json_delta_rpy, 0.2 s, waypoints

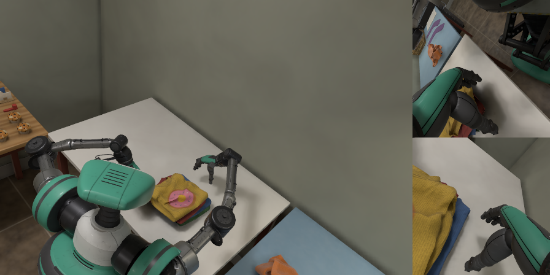R 676 -24 97, -7 4 -100, 25 97 2, 93, tips 15 -7 124, 21 101 125, 4 101 125, -12 102 122, -28 101 104. L 359 141 128, 22 8 -97, 31 94 15, 94, tips 15 8 124, 21 -101 125, 4 -101 125, -12 -101 122, -28 -101 104. Base. Camera -355 -477 1197, 71 33 -61, 54 -82 18

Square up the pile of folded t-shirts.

{"right": {"position": {"x": 1.2, "y": -1.6, "z": -14.5}, "rotation": {"roll": 0.2, "pitch": 0.7, "yaw": 0.0}, "thumb": {"thumb_x": 0.5, "thumb_y": -0.2, "thumb_z": -0.5}, "index": {"index_x": -0.1, "index_y": 0.1, "index_z": 0.0}, "middle": {"middle_x": 0.6, "middle_y": 0.7, "middle_z": 0.1}, "ring": {"ring_x": 0.3, "ring_y": -0.5, "ring_z": 0.3}, "little": {"little_x": -0.6, "little_y": -0.4, "little_z": 0.7}}, "left": {"position": {"x": -5.3, "y": -21.2, "z": -1.1}, "rotation": {"roll": 2.3, "pitch": -2.6, "yaw": -1.6}, "grip": 0.99, "thumb": {"thumb_x": 0.0, "thumb_y": -0.5, "thumb_z": -0.4}, "index": {"index_x": 0.1, "index_y": -0.7, "index_z": 0.3}, "middle": {"middle_x": -0.5, "middle_y": -0.2, "middle_z": 0.2}, "ring": {"ring_x": 0.4, "ring_y": -0.3, "ring_z": -0.3}, "little": {"little_x": 0.1, "little_y": 0.5, "little_z": -0.3}}, "base": {"forward": 0.0, "left": 0.2, "turn_left": 0.0}}
